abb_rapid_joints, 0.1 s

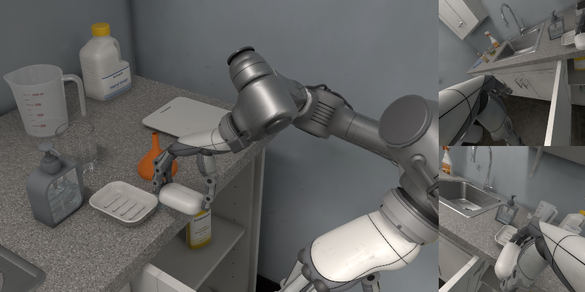R joints 49 74 -12 111 -125 101 -108, 608 -386 976, 24 12 -96, 76 -64 11, 79, tips 11 5 134, 25 98 136, 7 101 135, -11 95 131. L joints 114 40 -64 104 -96 99 -92, 485 -48 1048, 0 0 -100, -100 0 0, 104, tips 9 10 133, 25 -112 135, 6 -113 135, -11 -113 131. Torso joints 525. Camera 692 278 1516, -19 -82 -55, -98 22 0
T_ROB_R: MoveAbsJ [49.5,74.4,-11.9,110.5,-124.8,100.9,-107.7], vmax, fine, tool0;
T_ROB_R: g_MoveTo 78.6;
T_ROB_R: Set_thumb [11.0,4.7,134.2];
T_ROB_R: Set_index [25.1,98.4,135.9];
T_ROB_R: Set_middle [6.6,100.5,135.4];
T_ROB_R: Set_ring [-11.3,94.9,131.1];
T_ROB_L: MoveAbsJ [113.6,39.5,-64.5,103.8,-96.2,98.8,-92.0], vmax, fine, tool0;
T_ROB_L: g_MoveTo 103.7;
T_ROB_L: Set_thumb [8.8,9.9,133.1];
T_ROB_L: Set_index [24.9,-112.5,134.8];
T_ROB_L: Set_middle [6.5,-112.5,135.3];
T_ROB_L: Set_ring [-11.4,-113.2,131.3];
Set_torso [525.4];

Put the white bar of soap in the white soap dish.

T_ROB_R: MoveAbsJ [55.3,71.7,-16.7,98.8,-127.5,99.5,-114.5], vmax, fine, tool0;
T_ROB_R: g_MoveTo 63.7;
T_ROB_R: Set_thumb [11.0,26.7,133.2];
T_ROB_R: Set_index [24.0,87.8,135.7];
T_ROB_R: Set_middle [6.5,93.0,134.6];
T_ROB_R: Set_ring [-11.2,92.8,131.2];
T_ROB_L: MoveAbsJ [113.6,39.6,-64.4,103.9,-96.1,98.8,-92.0], vmax, fine, tool0;
